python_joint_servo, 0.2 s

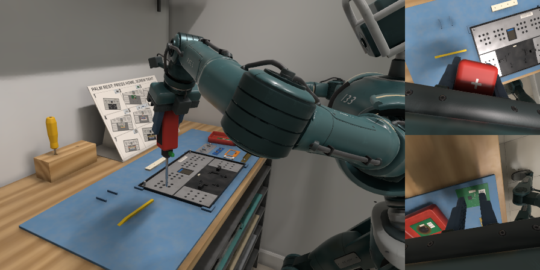R joints 73 77 -75 100 -94 89 -64, 420 -429 53, 0 0 -100, -100 6 0, 24. L joints 118 54 -101 103 100 -74 19, 514 215 242, 38 -22 -90, -51 -86 0, 42. Torso joints 315. Base. Camera 165 786 458, 38 -86 -33, -91 -42 5
right.servo_j([1.277, 1.346, -1.317, 1.750, -1.640, 1.550, -1.114])
right.gripper.move(0.024)
left.servo_j([2.060, 0.951, -1.754, 1.800, 1.751, -1.287, 0.326])
left.gripper.move(0.042)
torso.move(0.315)
base.move(0.000, 0.000, 0.000)

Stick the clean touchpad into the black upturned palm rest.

right.servo_j([1.238, 1.342, -1.334, 1.732, -1.659, 1.497, -1.125])
left.servo_j([2.062, 0.952, -1.753, 1.800, 1.752, -1.289, 0.326])
left.gripper.move(0.032)
